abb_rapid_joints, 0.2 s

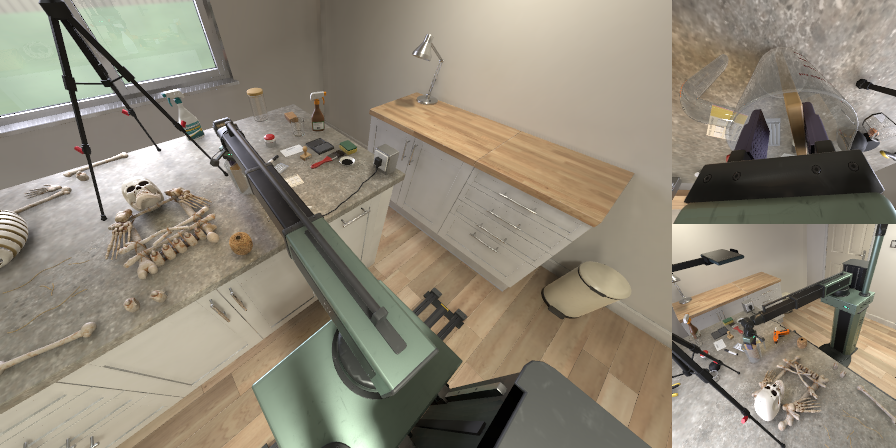R joints 5 234 234 -2 -85 53, 931 -76 1034, 9 -4 -100, 84 53 6, 42. Torso joints 746. Base. Camera 15 121 1623, 51 -41 -76, -63 -78 0
MoveAbsJ [4.6,233.6,233.6,-1.8,-84.6,53.3], vmax, fine, tool0;
g_MoveTo 42.4;
Set_torso [746.3];
Set_base [0.0,0.0,0.0];

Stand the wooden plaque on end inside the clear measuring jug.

Set_torso [761.7];
Set_base [0.0,0.1,0.0];
